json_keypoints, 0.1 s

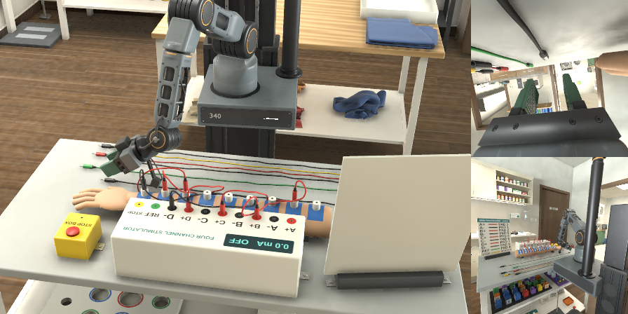R 454 -304 61, -6 -84 -54, 100 -7 -1, 44. Base. Camera 1871 183 1035, -83 -8 -54, -10 99 0
{"arm": {"points": [460.8, -203.0, 125.6, 421.5, -301.8, 61.4, 485.7, -306.0, 60.8]}, "base": [0.0, 0.0, 0.000]}

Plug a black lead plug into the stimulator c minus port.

{"arm": {"points": [460.9, -202.9, 122.2, 421.5, -301.6, 57.9, 485.8, -305.9, 57.3]}, "base": [0.1, 0.0, 0.000]}
